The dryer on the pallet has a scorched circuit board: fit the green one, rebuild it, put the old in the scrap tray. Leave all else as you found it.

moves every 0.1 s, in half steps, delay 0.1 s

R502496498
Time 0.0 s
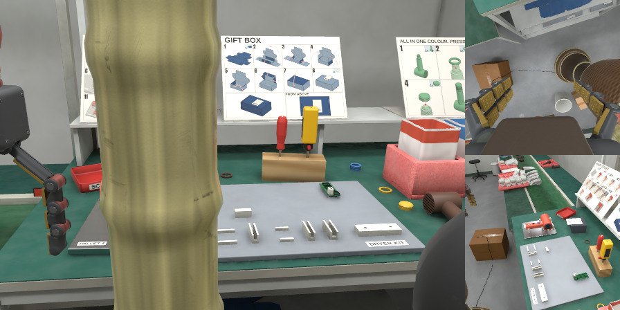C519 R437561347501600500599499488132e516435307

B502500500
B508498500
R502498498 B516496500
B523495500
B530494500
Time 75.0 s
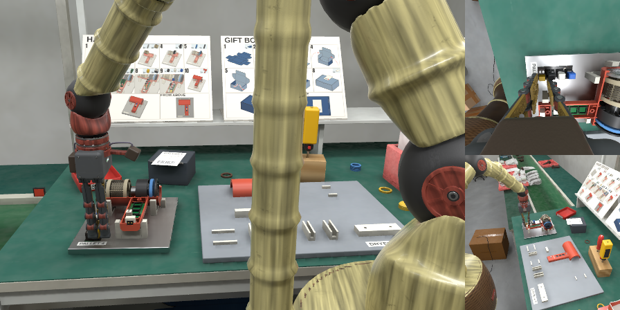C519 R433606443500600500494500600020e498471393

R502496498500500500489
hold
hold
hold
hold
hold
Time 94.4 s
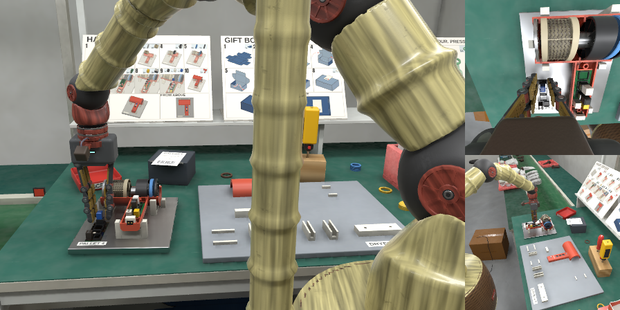C519 R427606461500600500600500507023e495480402

hold
hold
hold
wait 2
R503482496
R503464496
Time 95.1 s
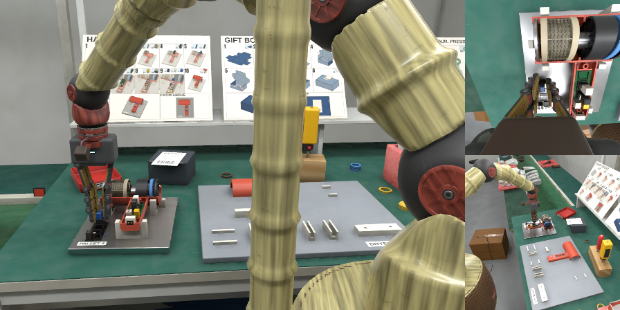C519 R427606461500600500600500507015e495480402

R502444498
R502436498
R504438499
R510448501
R525462510
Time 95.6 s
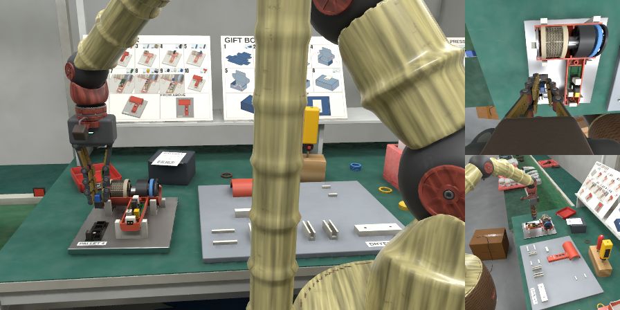C519 R428593461500600500600500507015e498474399

R544474516
R561484523
R569490526500502500500
R563502523
R548510517
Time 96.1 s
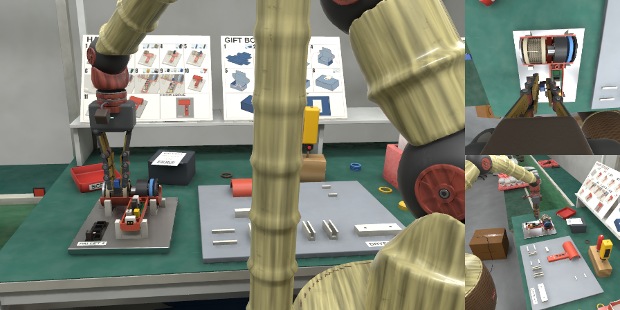C519 R439588466500600500600500506015e506468400

R533518511
R521522507
R512524502
R506520499
R505510497
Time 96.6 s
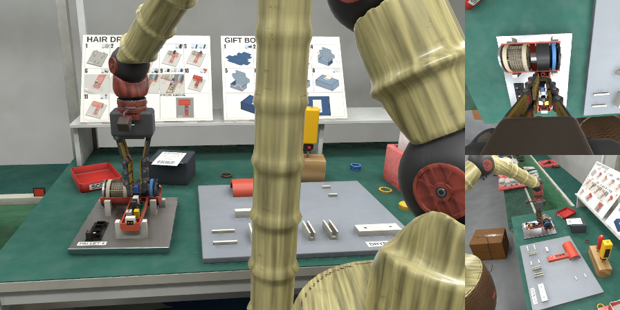C519 R447594469500600499600500506015e508469403

hold
hold
hold
R502496498
hold
hold
